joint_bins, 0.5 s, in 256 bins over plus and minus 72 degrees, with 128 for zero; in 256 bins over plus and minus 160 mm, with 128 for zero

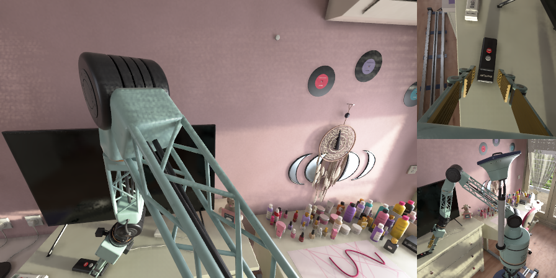R joints -48 45 119 125 24 22, 493 686 246, 7 57 -82, 99 -12 0, 58. Torso joints 268. Base. Camera 73 212 978, 94 2 -34, 2 -100 0

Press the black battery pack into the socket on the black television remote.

133 113 137 112 127 141 107 128 128 128 128
